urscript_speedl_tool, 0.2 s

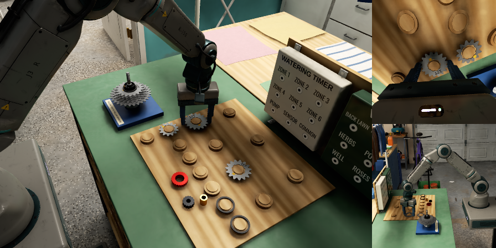R 39 573 653, 0 100 1, -100 0 -10, 68. Base. Camera 1461, 1 67 74, 100 -1 0

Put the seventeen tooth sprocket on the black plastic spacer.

speedl(in_tool([-0.001, 0.000, -0.034, 0.00, 0.00, 0.04]), a=5)
rq_move(115)
set_base([0.000, 0.000, 0.00])
